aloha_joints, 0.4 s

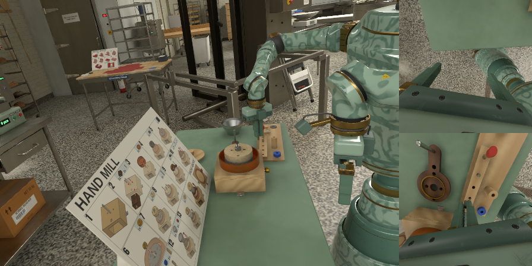R joints 94 45 -110 110 -122 83 -66, 428 -207 95, 0 0 -100, -95 -32 0, 7. L joints 116 79 -110 133 127 -106 64, 335 331 220, 0 1 -100, -39 -92 0, 108. Torso joints 378. Base. Camera 582 825 598, 8 -91 -41, -99 -2 -14
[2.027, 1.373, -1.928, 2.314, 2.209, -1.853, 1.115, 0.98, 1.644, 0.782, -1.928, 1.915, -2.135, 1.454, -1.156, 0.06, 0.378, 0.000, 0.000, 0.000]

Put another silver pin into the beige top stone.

[2.026, 1.376, -1.929, 2.314, 2.207, -1.851, 1.113, 0.98, 1.721, 0.519, -1.847, 1.656, -2.006, 1.573, -1.237, 0.00, 0.378, 0.000, 0.000, -0.001]
